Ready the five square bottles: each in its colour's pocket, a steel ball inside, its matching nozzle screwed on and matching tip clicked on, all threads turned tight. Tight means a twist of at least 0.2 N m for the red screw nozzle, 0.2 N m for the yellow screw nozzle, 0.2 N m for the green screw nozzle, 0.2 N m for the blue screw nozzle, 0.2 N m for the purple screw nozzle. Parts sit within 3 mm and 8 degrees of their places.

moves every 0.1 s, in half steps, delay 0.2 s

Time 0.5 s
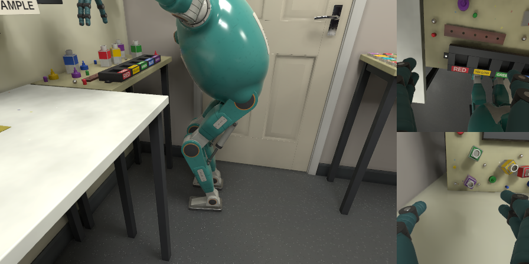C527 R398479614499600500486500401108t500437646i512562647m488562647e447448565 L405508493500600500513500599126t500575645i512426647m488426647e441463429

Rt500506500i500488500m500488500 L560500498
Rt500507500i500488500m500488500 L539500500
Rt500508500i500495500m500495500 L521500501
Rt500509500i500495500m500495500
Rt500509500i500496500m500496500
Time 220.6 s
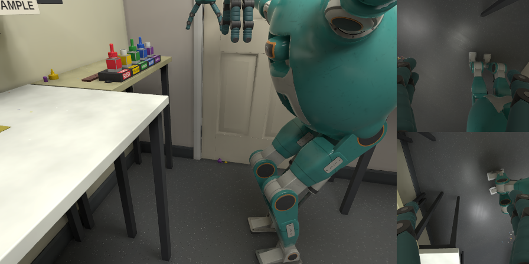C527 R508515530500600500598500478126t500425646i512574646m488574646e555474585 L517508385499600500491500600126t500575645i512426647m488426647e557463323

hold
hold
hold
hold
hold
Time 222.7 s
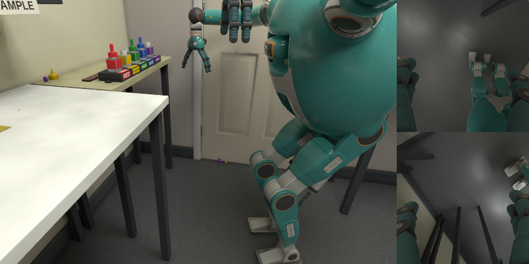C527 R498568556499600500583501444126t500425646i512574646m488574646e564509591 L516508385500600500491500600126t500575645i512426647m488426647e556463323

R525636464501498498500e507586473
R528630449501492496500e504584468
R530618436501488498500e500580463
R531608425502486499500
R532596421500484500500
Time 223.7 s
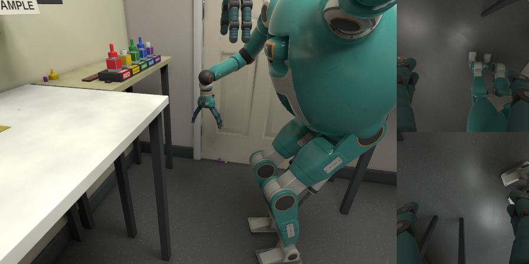C527 R513629525503600502592498460126t500425646i512574646m488574646e565552573 L516508385500600500491500600126t500575645i512426647m488426647e556463323

R514524453497488505500
R512516468498492501500
R505508482500496500500
hold
hold
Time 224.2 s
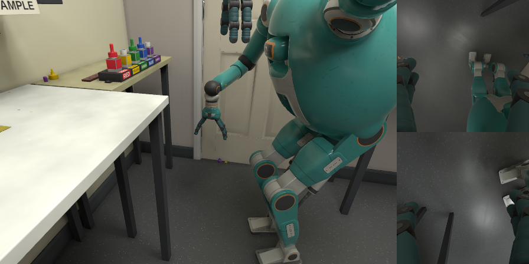C527 R517636512500600500596500471126t500425646i512574646m488574646e564559566 L516508385500600500491500600126t500575645i512426647m488426647e556463323

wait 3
L498502501
L496504499
L491510498498498501500
L485516500496496501500
L480520501496494501500
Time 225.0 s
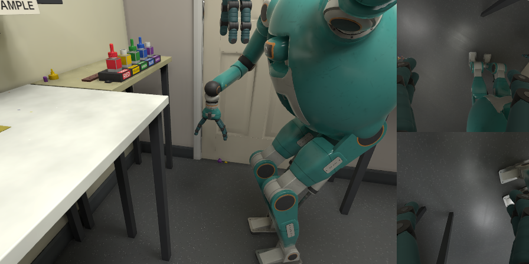C527 R517637511500600500596500471126t500425646i512574646m488574646e564559565 L516508385500600500491500600126t500575645i512426647m488426647e556463323

L475526501496494501500e476512504
L471532500494492502500e468522505
L469540500494492502500e467522507
L468546503494492502500e467524507
L466552505495490504500e463530510
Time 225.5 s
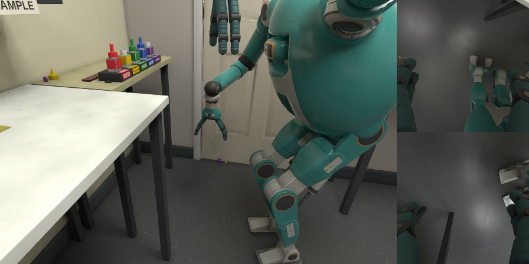C527 R517636511500600500596500471126t500425646i512574646m488574646e564559565 L511514385499600497486503599126t500575645i512426647m488426647e550466325

L464560506495490504500e459540511
L465566508497490503500e461544511
L465572509497488505500e463550510
L468578511497488505500e465562508
Re500500500 L471586514499488504500e469568508
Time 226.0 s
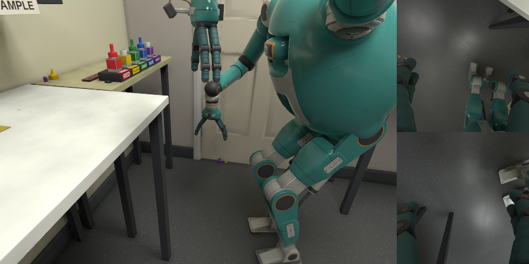C527 R517637511500600500596500471126t500425646i512574646m488574646e564559565 L500530386498600491476509597126t500575645i512426647m488426647e540475327

L475592515501486504500e474574509
L482594517503484503500e480582510
L489600520505482503500e488592509
L495602520505482505500e496592509
L501604520507480504500e506594509
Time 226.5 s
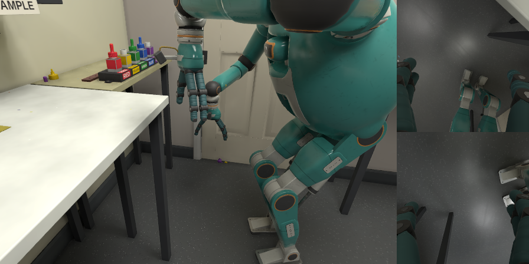C527 R517637511500600500596500471126t500425646i512574646m488574646e564559565 L493554390496599490463508593126t500575645i512426647m488426647e531495330

L508602521507478502500e515596508
L514602521507476502500e524598512
L522602519509474502500e535600513
L528598517509474502500e543596513
L533594516506472500500e549590513
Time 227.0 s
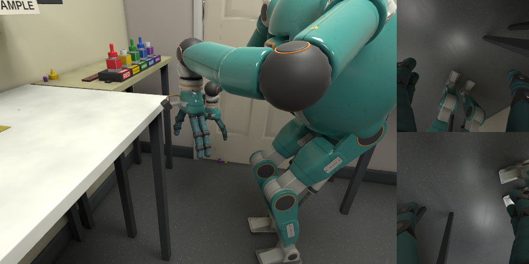C527 R517637511500600500596500471126t500425646i512574646m488574646e564559565 L494583395496600495445502584126t500575645i512426647m488426647e534522334

L539588514506472500500e554582516
L542582511506472500500e561576517
L543578507504472499500e565570517
L545574504501472498500e565562519
L547566504501472498500e565554517
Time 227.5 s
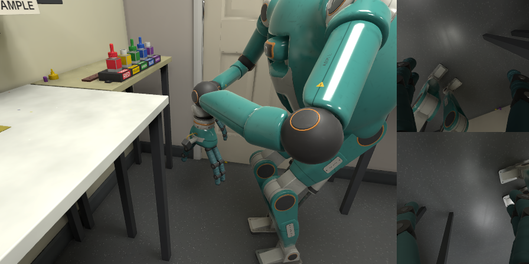C527 R517637511500600500596500471126t500425646i512574646m488574646e564559565 L504609400496600501425497566126t500575645i512426647m488426647e548546337

L546560502501474498500e564548516
L545552498499476498500e562540516
L543546497499478498500e558532515
L539540498499480498500e554526514
L536534496499482498500e545522513
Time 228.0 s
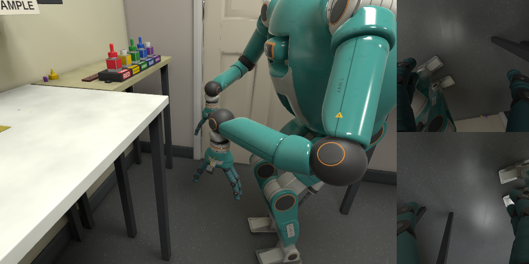C527 R517637511500600500596500471126t500425646i512574646m488574646e564559565 L517627400498600501411498545126t500575645i512426647m488426647e566560343

L530526496498486499500e538516510
L524520498498490499500e530512511
L518514499499492498500
L512510499500494500500
hold
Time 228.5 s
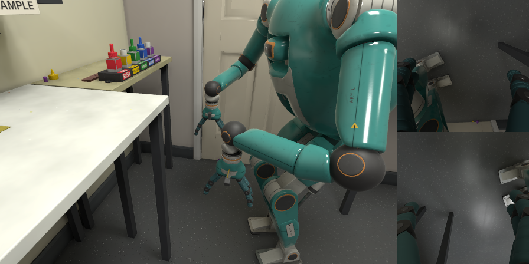C527 R517636511500600500596500471126t500425646i512574646m488574646e564559565 L526635399500600500405500531126t500575645i512426647m488426647e577566346

hold
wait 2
L500500500
R502506499 L502506499
R504514499e502514501 L502514499e498512499
R504522499e502524501 L502522501499500498500e495524497
